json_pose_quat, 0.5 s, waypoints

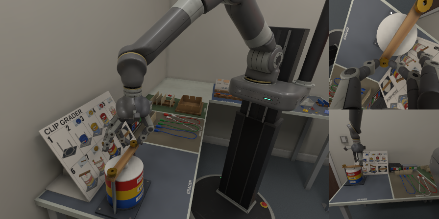R 659 -167 203, 0 0 -100, 85 -52 0, 22, tips 0 -24 175, 30 97 176, 0 22 177, -30 96 176. Base. Camera 1002 323 601, -65 -64 -42, -72 69 5
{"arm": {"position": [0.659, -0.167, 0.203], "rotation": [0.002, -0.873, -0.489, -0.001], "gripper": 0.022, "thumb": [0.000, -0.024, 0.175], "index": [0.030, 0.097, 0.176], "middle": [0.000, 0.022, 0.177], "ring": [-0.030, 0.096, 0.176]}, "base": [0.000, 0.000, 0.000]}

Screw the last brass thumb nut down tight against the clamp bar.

{"arm": {"position": [0.658, -0.167, 0.202], "rotation": [0.001, -0.999, 0.032, 0.000], "gripper": 0.007, "thumb": [0.000, -0.017, 0.173], "index": [0.030, 0.095, 0.176], "middle": [0.000, 0.008, 0.173]}}
